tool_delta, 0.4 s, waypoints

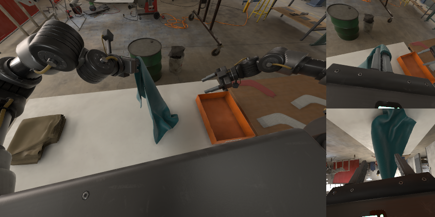R 240 453 438, -78 63 5, 3 11 -99, 70. L -113 295 429, 37 46 81, 92 -7 -38, 3. Base. Head -12 58. Camera 777, 0 85 53, 100 0 0

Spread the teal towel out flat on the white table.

R488501503501490503500 L569490462499500499498 B500500500 E501500
